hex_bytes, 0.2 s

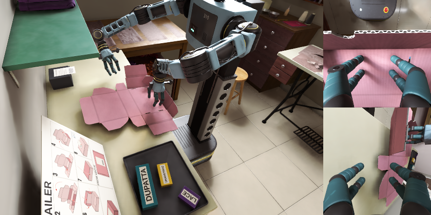R -244 644 937, 45 71 -54, 44 -70 -56, 55, tips 19 -36 131, 19 36 131, -19 36 131, -19 -36 131. L 12 701 761, -11 99 -6, 42 0 -91, 56, tips 19 36 131, 19 -36 131, -19 -37 131, -19 36 131. Base. Camera 1517, 5 71 71, 100 -7 0

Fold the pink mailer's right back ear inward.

77089A9E17F480A7F48128008008008008008008008008008008008008058028008127457FD7E280080080080080080080080C807800800800800800800
